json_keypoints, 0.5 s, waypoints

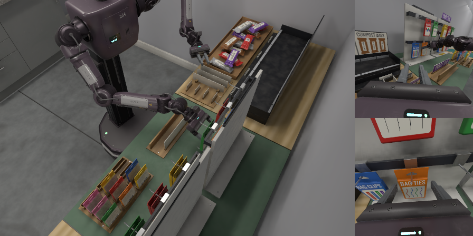R 762 -1 146, 89 16 -43, 18 -98 0, 90. L 434 326 178, 86 -50 -6, -50 -87 0, 26. Base. Camera 1084 -568 1153, -41 42 -81, 72 69 0
{"right": {"points": [654.9, -20.7, 197.1, 751.7, 53.2, 145.9, 771.7, -55.1, 146.0]}, "left": {"points": [330.4, 386.0, 185.4, 422.8, 306.3, 178.3, 445.6, 346.0, 178.5]}, "base": [0.0, 0.0, 0.000]}

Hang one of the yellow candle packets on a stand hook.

{"right": {"points": [547.1, -160.0, 210.9, 634.5, -87.8, 143.4, 654.5, -196.1, 143.2]}, "left": {"points": [330.0, 385.3, 185.9, 422.3, 305.7, 178.7, 445.2, 345.3, 178.9]}, "base": [0.0, 0.1, 0.000]}
